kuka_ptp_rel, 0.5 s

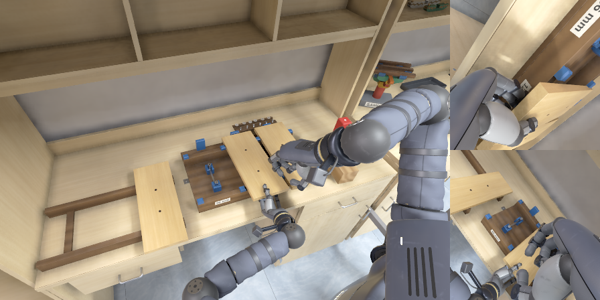R joints 146 35 -87 116 -70 95 -98, 361 -82 1135, 0 0 -100, 100 0 0, 10, tips 18 29 106, 18 65 108, 6 43 74, -10 40 66, -22 39 59. L joints 64 -1 -93 104 -1 -77 -108, 491 -206 843, 79 -57 23, -26 3 97, 11, tips 17 -37 124, 22 -64 126, 5 -62 126, -12 -59 121, -27 -57 109. Torso joints 533. Base. Camera 194 279 1624, 50 -47 -72, -68 -73 1

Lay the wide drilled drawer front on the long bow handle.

R: PTP_REL {A1 -0.04, A2 0.08, A3 -0.02, A4 0.00, A5 -0.03, A6 -0.01, A7 -0.08}
R: GRIP(10.0)
L: PTP_REL {A1 0.58, A2 -0.73, A3 1.98, A4 -2.16, A5 8.15, A6 0.22, A7 -2.86}
L: GRIP(0.3)
L: SET_little({little_x 0.1, little_y 1.1, little_z 0.0})
